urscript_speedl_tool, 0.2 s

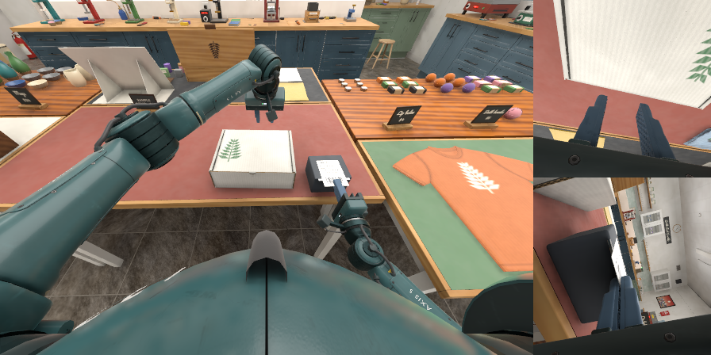R 217 425 345, -5 0 100, 1 -100 0, 0. L -5 324 552, 0 90 43, -100 -1 1, 36. Base. Head 0 49. Camera 501, 0 75 66, 100 0 0

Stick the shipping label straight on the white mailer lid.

speedl(in_tool([0.001, 0.005, -0.021, 0.00, 0.00, 0.00]), a=5) # right
rq_move(255) # right
speedl(in_tool([0.000, 0.000, 0.000, 0.00, 0.00, 0.00]), a=5) # left
rq_move(171) # left
set_base([0.000, 0.000, 0.00])
set_head([0.00, 0.00])
